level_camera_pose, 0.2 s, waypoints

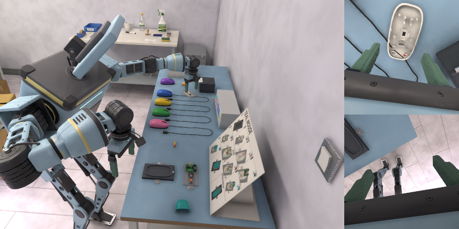R -152 647 675, 0 100 0, -34 0 -94, 110. L 165 828 1618, -1 100 0, 80 1 60, 78. Base. Camera 1699, 2 54 84, 100 -3 0
R462662419500600500466500406110 L541707655499600500580501560078 B500500500

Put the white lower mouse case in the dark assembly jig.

L538707658499600500580501560078
